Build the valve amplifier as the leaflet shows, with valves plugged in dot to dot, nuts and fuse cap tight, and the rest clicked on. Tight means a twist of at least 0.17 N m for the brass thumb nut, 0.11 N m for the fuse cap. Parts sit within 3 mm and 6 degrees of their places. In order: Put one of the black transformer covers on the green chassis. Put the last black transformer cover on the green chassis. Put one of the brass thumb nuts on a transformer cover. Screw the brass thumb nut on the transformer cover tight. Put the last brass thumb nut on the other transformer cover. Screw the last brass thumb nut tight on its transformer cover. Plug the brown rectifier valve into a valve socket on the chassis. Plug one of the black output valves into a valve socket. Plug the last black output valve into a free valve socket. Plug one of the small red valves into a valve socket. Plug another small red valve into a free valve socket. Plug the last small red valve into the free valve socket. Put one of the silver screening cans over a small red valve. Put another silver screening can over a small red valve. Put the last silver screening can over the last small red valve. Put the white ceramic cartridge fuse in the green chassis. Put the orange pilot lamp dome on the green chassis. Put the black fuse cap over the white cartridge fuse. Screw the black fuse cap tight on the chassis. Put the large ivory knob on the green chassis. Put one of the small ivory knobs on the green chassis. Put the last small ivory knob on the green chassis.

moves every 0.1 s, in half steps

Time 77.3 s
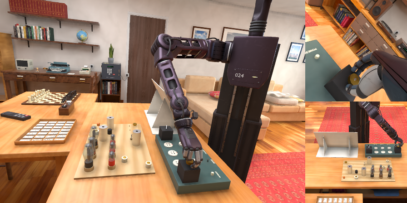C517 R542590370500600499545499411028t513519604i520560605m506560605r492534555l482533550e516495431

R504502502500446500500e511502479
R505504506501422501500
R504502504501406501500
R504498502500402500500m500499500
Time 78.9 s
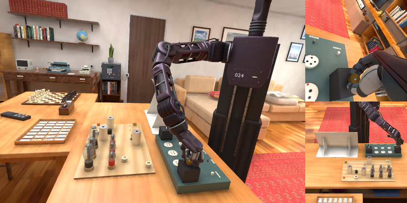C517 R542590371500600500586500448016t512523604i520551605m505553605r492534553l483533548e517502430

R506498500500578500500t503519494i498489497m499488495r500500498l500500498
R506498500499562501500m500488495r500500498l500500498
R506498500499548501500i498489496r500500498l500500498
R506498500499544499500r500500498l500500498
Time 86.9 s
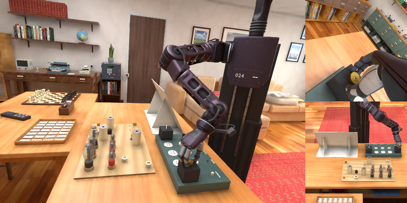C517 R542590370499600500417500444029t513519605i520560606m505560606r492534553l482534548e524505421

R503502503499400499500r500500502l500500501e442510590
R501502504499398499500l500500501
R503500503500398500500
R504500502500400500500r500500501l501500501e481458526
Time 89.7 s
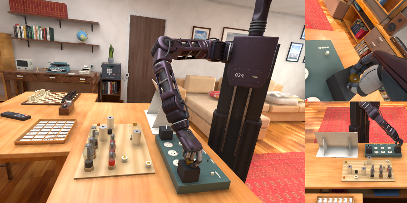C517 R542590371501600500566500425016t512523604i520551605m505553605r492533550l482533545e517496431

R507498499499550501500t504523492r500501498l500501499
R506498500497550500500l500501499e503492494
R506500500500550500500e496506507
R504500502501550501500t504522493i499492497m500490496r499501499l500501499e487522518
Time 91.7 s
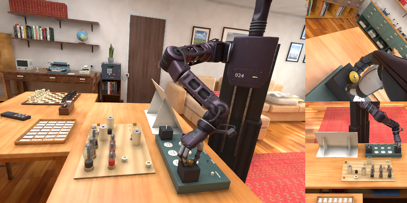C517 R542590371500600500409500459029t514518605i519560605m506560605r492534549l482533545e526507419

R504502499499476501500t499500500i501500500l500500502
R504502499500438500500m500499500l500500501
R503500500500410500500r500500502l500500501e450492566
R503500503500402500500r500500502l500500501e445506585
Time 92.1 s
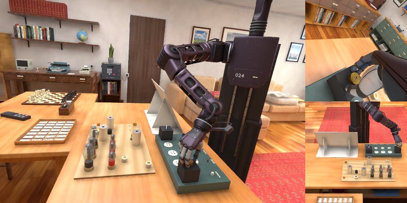C517 R542590370500600501429500430029t513518605i520560605m506560605r492534554l482533547e521505424

R503500503499400499500l501500501e451506585
R503500503499398499500l501500501e461496572
R504500502497398500500l500500501e476470539
R506500500497398500500l500500502
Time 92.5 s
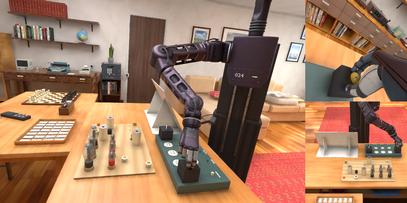C517 R542590371500600501489501401029t513518605i520560605m506560605r492534555l482533549e514505437

R504500499499414499500
R503500500499440499500
R503500503500456500500
R503500503500462500500
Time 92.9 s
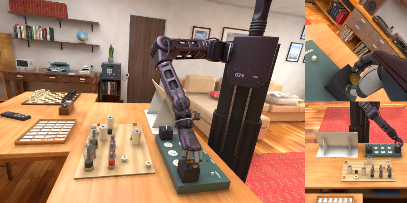C517 R542590370500600499533500406029t513518605i520560605m506560605r492534555l482533550e515497433

R506498500500462500500
R506500500500456500500e513492474
R506500503500434500500
R504502507501414501500
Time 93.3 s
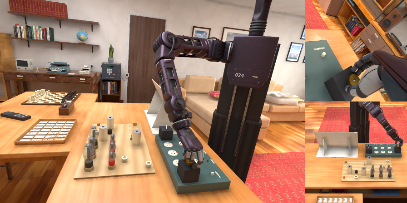C517 R542590370500600499560499420030t513518605i520560605m506560605r492534555l482533550e519493427

R504500502500402500500
R506502503501400501500t500505500i500496500m500495500
R504500504501400501500e511600497
R505500506503412500500t500503500i500495500m500495500
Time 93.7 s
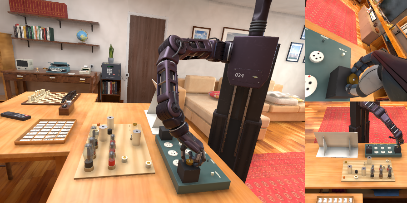C517 R543590370501600499599499484029t514515605i520557605m506556605r492534555l482533550e524500420

R494502508503446503500t499504499i500495500m500495500
Ri500495500m500495500
Ri500495500m500499500
R506500503500512500500t500503500i499499500m500498499
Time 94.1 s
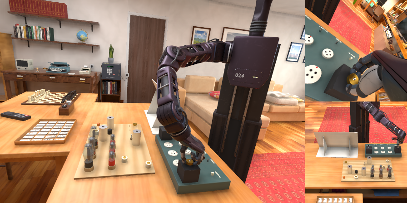C517 R542590371500600500600500508021t513519605i520552606m506553606r492534555l482533550e525507420

R504500504500542500500t501513497i499497498m499495497r500500499l500500499e478512532
R503500503500570500500t501518495i499494497m499492496r500500497l500500498
R503500503500586500500i499493497l501500498
R506498503499588501500t503517495i498491497m500491496l501500498
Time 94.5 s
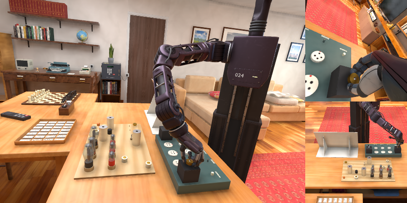C517 R542590371500600500595500468017t511523604i520552605m505552605r492534553l482533548e519505428

R507498502499590501500t504519494i498490497m500490496r500500498l501500498
R507498502500584500500t504520494i498489497m500489496r500500498l500500498
R506498503500568500500r500500498l500500498
R508500503500550500500t505520493r500500498l500500498
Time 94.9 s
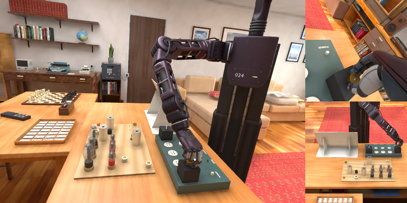C517 R542590370500600500563500422017t511523604i520552605m505552605r492534551l482533546e516497431

R508500503500542500500r500500498
R507498502499542499500
R507498502500546500500m499489495r500501498l500501499e503496497
R507500504500550500500
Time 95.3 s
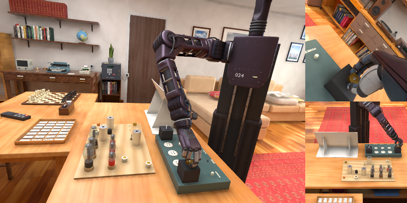C517 R542590370501600499537499407017t512522604i520552605m505551605r492534549l482533544e518492428

R507500504501552501500e487520518
R507500502500562500500e485532525
R507500502500576500500r499501499l500501499e487550526
R506500503500586500500
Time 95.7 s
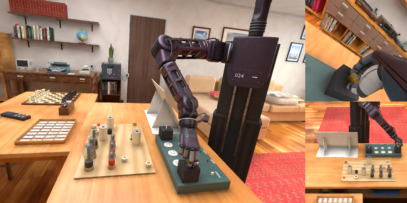C517 R542590370500600499495499400017t512523604i520552605m504551605r492535548l482534544e516498431

R507500504503588500500
R508500503503588500500
R508500503500588500500
R508500503500590500500e526530467
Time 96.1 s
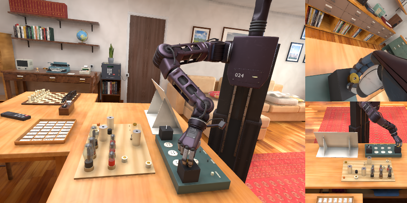C517 R541590370500600500439500421016t512523604i520552605m504552605r491535547l482535543e519506428

R508500503500590500500t503519494m500490495r500501500e532520458
R508500503501570501500t501509498i499494498m500495498e529504461
R508500503501540501500t500499500i499500500m500501500r500499500e518492475
R507500504503516500500t500497500i500502500m500502500r500499500
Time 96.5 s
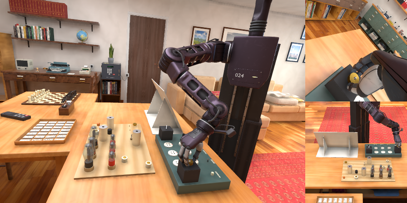C517 R541590370500600499410499457018t512523604i520554606m504553606r491536547l482535543e525508420

Rt501495500i500504500m500503500
Rt501495500i500506499m500506499r500500501l500500501
R504502502500500500500t500498500i500505499m501506499r500499503l501498503
Ri500503500m501504500r500499506l500498504
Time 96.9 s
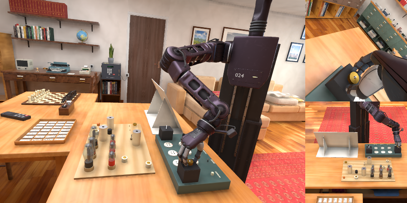C517 R542590371500600500409500459029t512518604i520560605m504559605r492534549l482534544e526507419

R504500502500492500500i501500500m501501500l500499502
R504500502500458500500i500499500l500500501
R504500502500424500500t500501501r500500502l501500501
R503502503500404500500m500499500r500500502e450492569
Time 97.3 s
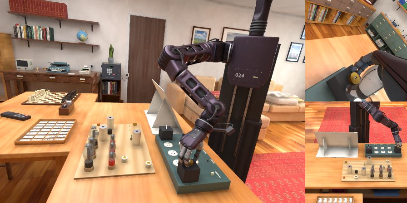C517 R542590370500600500422500437029t512518604i520560605m505561605r492534554l482533547e523506423

R503500503500398500500l500500501e445508590
R503500503500398500500r500500501l500500501
R504500502497398500500l500500501e472472546
R506500500499400499500l500500501
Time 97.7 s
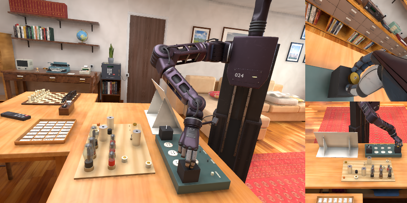C517 R542590371500600501473501404028t512519605i520560605m505560605r492534555l482533548e515504435

R504500502499404499500l500500502
R501500501499424499500
R501500501500444500500
R504500502500456500500
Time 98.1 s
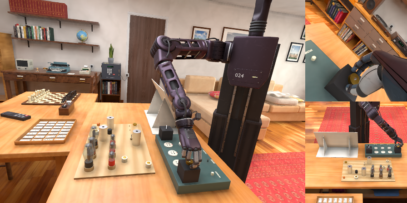C517 R542590371500600500535500406028t513519605i520560605m505560605r492534555l482533550e516496432

R506498500500460500500
R504500502500452500500e513496476
R504500502500430500500
R504502504501410501500
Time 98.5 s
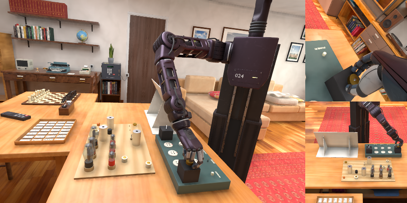C517 R542590371500600499566499425028t512519605i520560605m505560605r492534555l482533550e519494427

R504500502500400500500
R506502503500400500500t500507499i500496500m500496500
R505500506501400501500e511604500
R507500504503416500500t500506500i500496500m500495500
